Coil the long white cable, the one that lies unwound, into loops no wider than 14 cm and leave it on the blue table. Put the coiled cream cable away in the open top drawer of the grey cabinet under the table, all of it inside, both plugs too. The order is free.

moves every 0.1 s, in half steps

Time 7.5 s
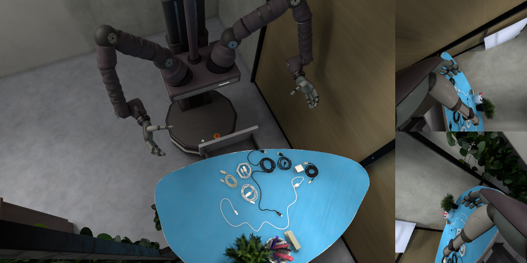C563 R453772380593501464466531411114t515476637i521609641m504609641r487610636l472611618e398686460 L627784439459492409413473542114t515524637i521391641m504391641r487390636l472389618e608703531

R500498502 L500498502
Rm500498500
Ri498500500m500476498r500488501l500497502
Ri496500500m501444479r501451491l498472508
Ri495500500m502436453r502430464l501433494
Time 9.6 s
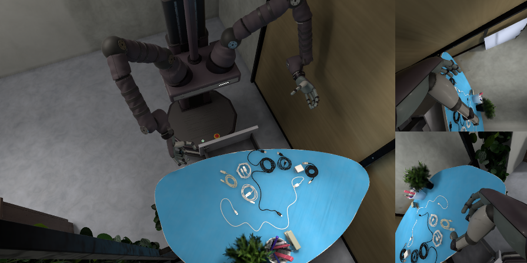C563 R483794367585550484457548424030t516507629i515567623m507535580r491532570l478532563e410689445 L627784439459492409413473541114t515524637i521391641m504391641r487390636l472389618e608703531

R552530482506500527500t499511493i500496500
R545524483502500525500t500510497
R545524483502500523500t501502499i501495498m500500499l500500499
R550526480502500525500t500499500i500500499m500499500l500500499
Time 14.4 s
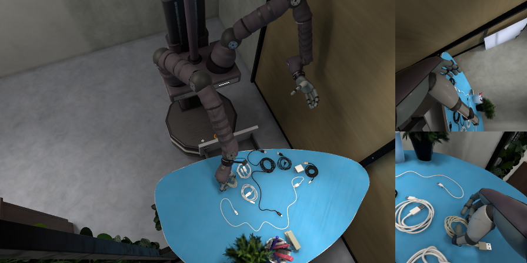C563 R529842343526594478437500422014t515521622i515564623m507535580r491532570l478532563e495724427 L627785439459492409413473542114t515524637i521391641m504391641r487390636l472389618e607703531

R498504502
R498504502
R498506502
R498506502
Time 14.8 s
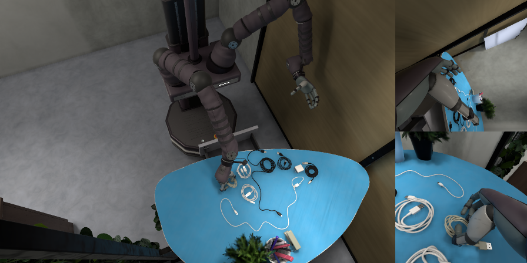C563 R529843343526594478437500422014t516521621i515564623m507535580r491532570l478532563e495724427 L627784439459492409413473542114t515524637i521391641m504391641r487390636l472389618e607703531

R498506502
R498498502
hold
hold
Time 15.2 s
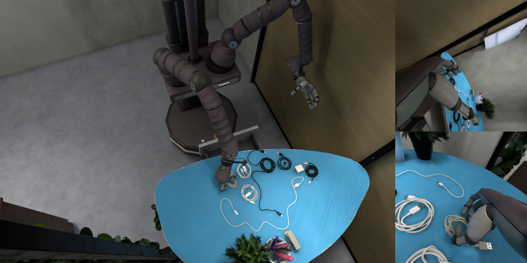C563 R529843343527594479437500422014t516521621i515564623m507535580r491532570l478532563e495724426 L627785439459492409413473542114t515524637i521391641m504391641r487390636l472389618e607703531

hold
hold
Rt500499501
Rt501505500i501495500
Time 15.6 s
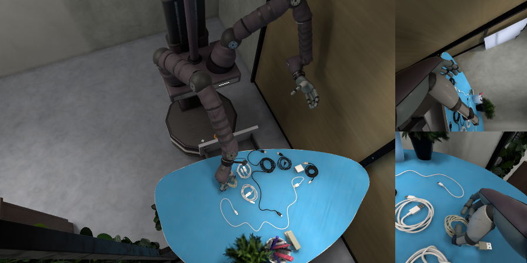C563 R529843343527594479437500422014t516521622i515564623m507535580r491532570l478532563e495724426 L627785439459492409413473542114t515524637i521391641m504391641r487390636l472389618e607703531

Rt500505500
Ri501495500
Ri500495500
Rt500502500i500495500
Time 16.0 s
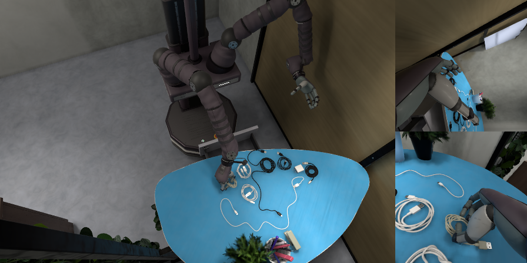C563 R529843343527594479437500422007t516525622i516557623m507535580r491532570l478532563e495724427 L627784440459492409413473542114t515524637i521391641m504391641r487390636l472389618e607703531

Rt500503500i500495500
Rt501504500i501495500
Rt501504500i501494500
Rt501504500i501494500
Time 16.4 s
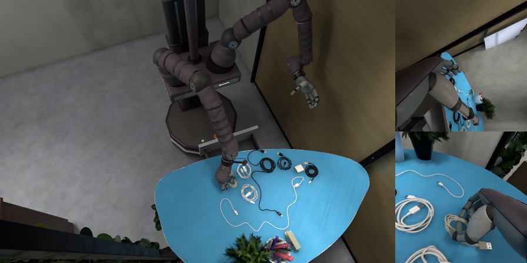C563 R529843343526594479437500422000t517528622i517552624m507535580r491532570l478532563e495724427 L627784439459492409413473542114t515524637i521391641m504391641r487390636l472389618e607703531

Rt500504500i500494500
Rt500504499i501494499
Rt500504499i501494499
Rt500502499i500498499
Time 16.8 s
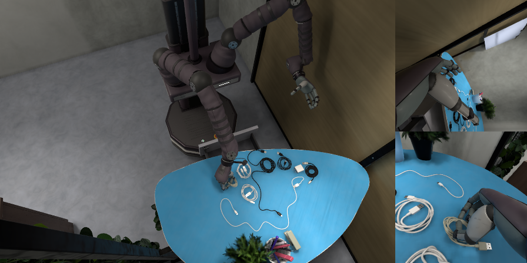C563 R529843343526594478437500422000t517530622i518547624m507535580r491532570l478532563e495724427 L627784439459492409413473542114t515524637i521391641m504391641r487390636l472389618e607703531

Rt500503498i501495497m500500499r500500499l500500499
Rt500507497i501492495m500500496r500500496l500500497
hold
R498494500t500504498i501495497m500500496r500500496l500500497
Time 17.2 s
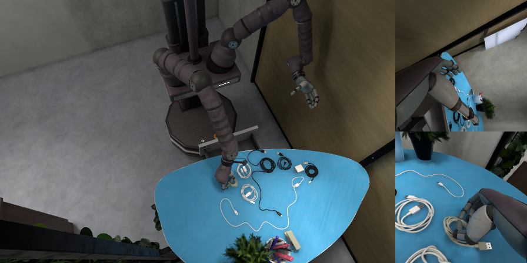C563 R529843343526594478437500422000t517530622i517547624m507535577r491532567l478532560e495724427 L627785439459492409413473542114t515524637i521391641m504391641r487390636l472389618e607703531

R498476500m500500496r500501496l500501497
R498454500m500500496l500501497
R498426502t500505498m500500496r500501497l500501497
R497406506i501494497m500501497r500501497l500501497
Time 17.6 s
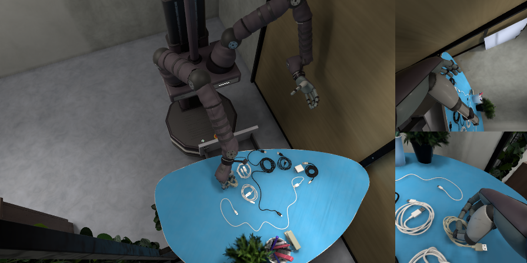C563 R529837343526594478437500422000t517530622i518547624m507535572r491533562l478533556e493720427 L627784439459492409413473542114t515524637i521391641m504391641r487390636l472389618e607703531

R497386508m500501497
R494372509r500502498e457418525
R496366510m500501498l499501499e455418529
R494366509t500506498m500501498r500501499
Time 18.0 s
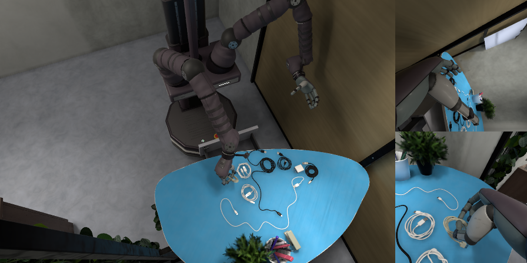C563 R529818344526594478437500422000t517530622i518547624m507536568r491536559l477534554e487707431 L627785439459492409413473542114t515524637i521391641m504391641r487390636l472389618e607703531

R494374509m500501498r500500499l500501499
R494390509i501493496l500501499
R497412508m500501499r500501499
R497436506l500500499
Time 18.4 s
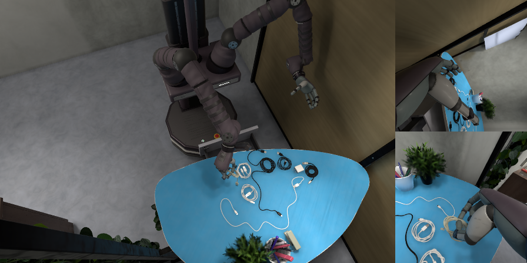C563 R528800345526594478437500422000t517530622i517547624m507537566r491536558l477536553e479697435 L627784439459492409413473542114t515524637i521391641m504391641r487390636l472389618e607703531

R498462502
R498480502t500507498
hold
Rt500507497
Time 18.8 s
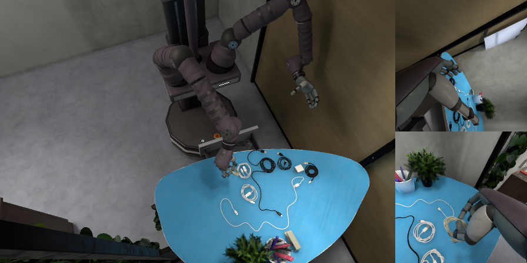C563 R528796345526594478437500422000t517531622i517547624m507538566r491537558l477536552e477695436 L627785439459492409413473542114t515524637i521391641m504391641r487390636l472389618e607703531

Ri502492495
Rt500508497
hold
hold
